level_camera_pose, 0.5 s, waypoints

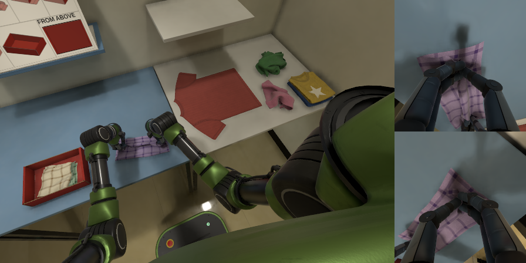R -184 822 430, -1 100 4, 84 3 -54, 0, tips 0 -7 145, 12 4 147, -12 3 146. L -361 821 402, -1 100 4, 12 -3 99, 0, tips 0 7 144, 12 1 145, -12 0 145. Base. Camera 842, 0 86 50, 100 0 0
R454705358499600504584503446000t500500500i500500500m500500500 L410705350499600504512497599000t500500500i500500500m500500500 B500500500

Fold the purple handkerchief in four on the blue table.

R454706358504600498584496446000t500527483i500480489m500481489 L410706351500600497511503599000t500476486i500516491m500517490
